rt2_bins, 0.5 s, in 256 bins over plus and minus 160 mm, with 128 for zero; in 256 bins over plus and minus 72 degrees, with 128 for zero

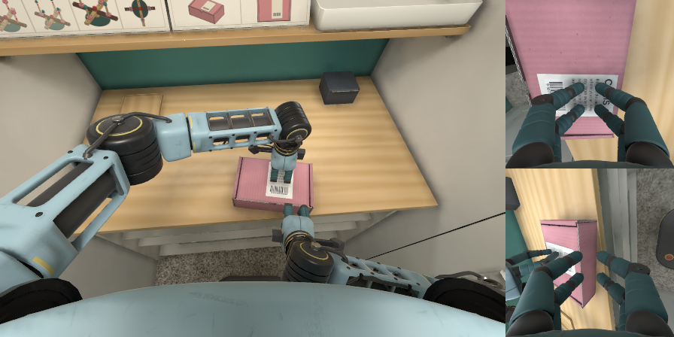R 289 -102 97, 61 -8 -79, -78 9 -61, 19, tips 19 -17 131, 19 17 131, -19 18 131, -19 -17 131. L 439 -82 80, 4 0 -100, 99 -12 4, 14, tips 19 15 131, 19 -15 131, -19 -15 131, -19 15 131. Base. Head 0 60. Camera 117 -1 648, 51 0 -86, 0 -100 0

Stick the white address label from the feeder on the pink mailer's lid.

0 128 128 128 128 128 128 211 128 128 128 128 128 128 128 128 128 128 128 128 112 129 135 128 128 128 223 128 128 128 128 128 128 128 128 128 128 128 128 128 128 128 128 128
